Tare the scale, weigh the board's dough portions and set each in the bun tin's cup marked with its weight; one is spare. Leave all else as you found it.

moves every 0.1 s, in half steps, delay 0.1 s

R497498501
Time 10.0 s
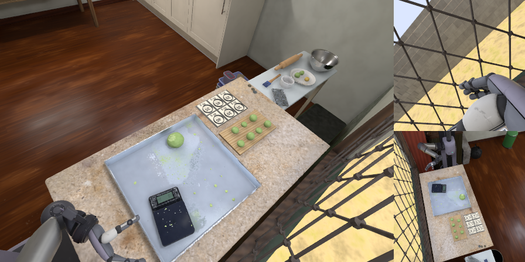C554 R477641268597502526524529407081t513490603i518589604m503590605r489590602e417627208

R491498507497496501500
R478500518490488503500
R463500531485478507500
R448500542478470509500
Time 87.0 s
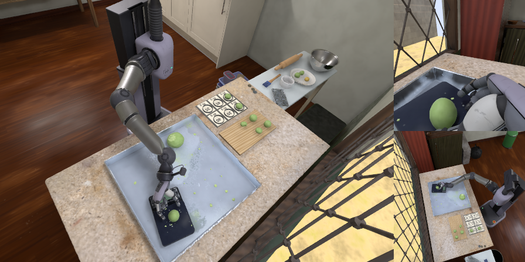C554 R494699300552566446428500431039t512504605i512575605m505536562r492534556e439654395

hold
hold
R506506496
R511512489
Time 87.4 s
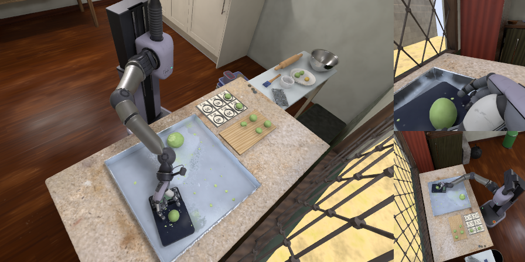C554 R494699300552566446428500431039t512504605i512575605m505536562r492534556e439654395

R514518486
R514520486t500503500i500496500
R511514489t500511500i500488500
R507508494i500488500
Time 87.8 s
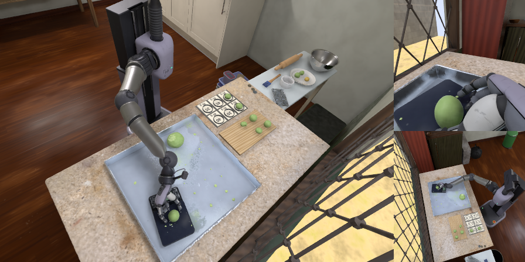C554 R496702298552566446428500431036t512505605i512573605m505536562r492534556e443655394

Rt500510500i500493500
Rt500502500i500495500
Rt500502500
R501494503t500503500
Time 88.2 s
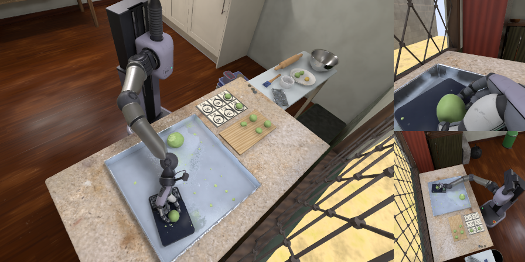C554 R497702297552566446428500431023t512514605i512563605m505536562r492534556e445655394

R501472503t500501500i500499500
R501446503t501503499i501496499m500500499r500500499
R499430502t501504499i501495499r500500498
R499428502m500500498
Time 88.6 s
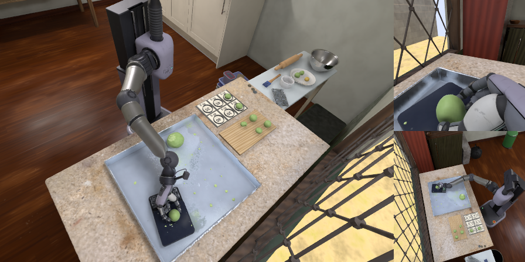C554 R497698297552566446428500431022t512514605i513562605m505536561r492534555e445654394

R499448502r500500498
hold
Rm500500499
hold
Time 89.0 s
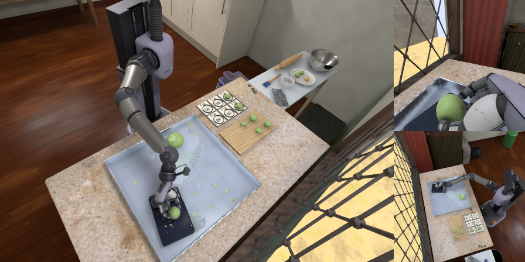C554 R497690297552566446428500431020t513515604i513561605m505536560r492534553e443651395

hold
R507496528498494499500e472502500
R518496556500490500500e449504504
R528496590499482502500
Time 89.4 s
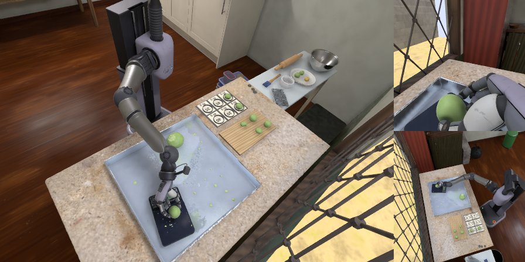C554 R498690299553566446429500430020t513515604i513561605m505536559r492534553e442651395

R537496612499478502500
R544496628499474502500
R548498633501474503500
R552498635501472503500
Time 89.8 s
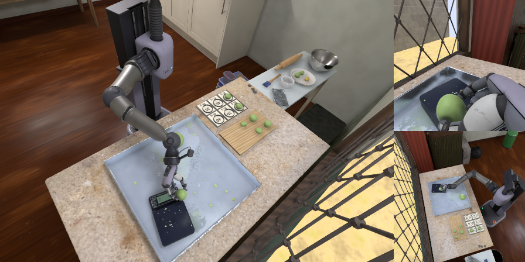C554 R504690316558566453438499422020t513515604i513561605m505536559r492534553e431653396

R554498636501472503500
R556498634501472503500
R556498634501472503500
R557500633500472504500
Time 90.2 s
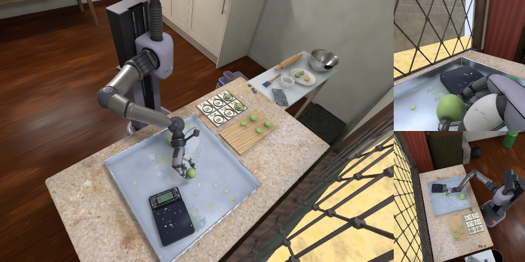C554 R513690338564567462450498413020t513515604i513561605m505536559r492534553e425654397

R557500633500472504500
R558500631503472503500
R558500631503474503500
R558500631501474503500e538480495
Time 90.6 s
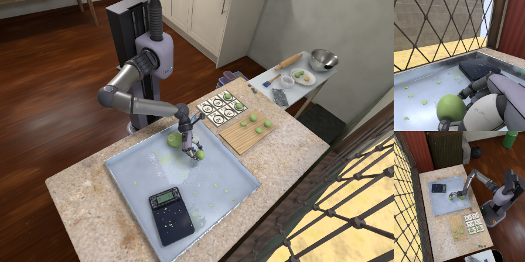C554 R522690359567569472464498407020t513515604i513561605m505536559r492534553e426653397

R557500633501472503500
R557500633501472503500
R557500633501472503500
R555498632500472504500
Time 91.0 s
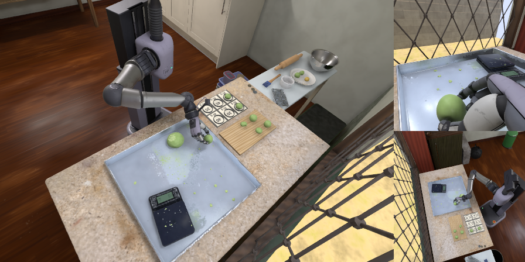C554 R531690381569570483478498402020t513515604i513561605m505536559r492534553e433649396

R553498633500472504500
R547500635501474503500
R540500637501474503500
R531500640503474503500e575472516
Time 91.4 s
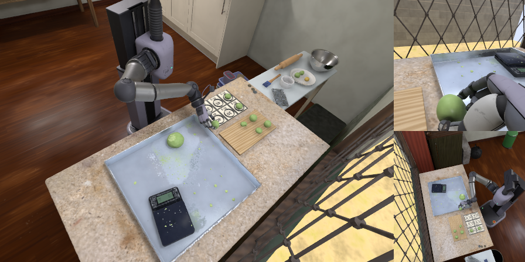C554 R540690402570571493493498400020t513515604i513561605m505536559r492534553e444642397

R520498640501474503500
R505502641501474503500
R496506642501476503500
R496514642501476503500
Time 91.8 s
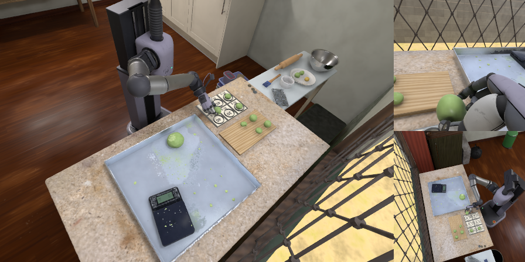C554 R543691425569572504507499400020t513515604i513561605m505536559r492534553e457637400

R506524639501476503500
R520536636501476503500
R534546626501476503500e614512554
R541562601501482503500
